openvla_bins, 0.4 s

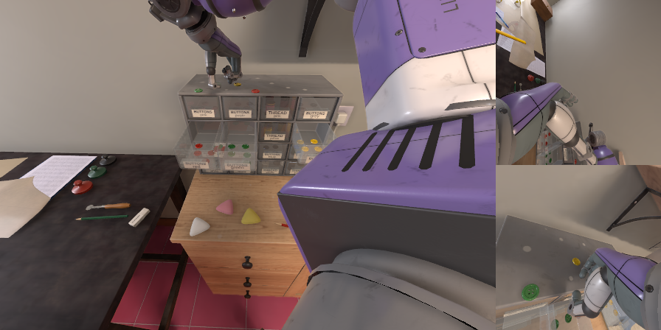R -63 -219 466, 2 73 69, 64 -54 55, 16, tips 17 25 106, 17 69 107, 6 44 74, -10 40 66. L -243 -112 -25, 46 -67 59, 82 6 -57, 96, tips 15 12 123, 21 -106 124, 4 -106 125, -13 -107 122. Camera 498, 0 -74 -67

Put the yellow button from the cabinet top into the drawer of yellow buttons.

131 123 133 128 128 128 43 128 128 128 128 129 128 128 128 128 128 128 128 128 128 128 128 128 128 255 128 128 128 128 128 128 128 128 128 128 128 128
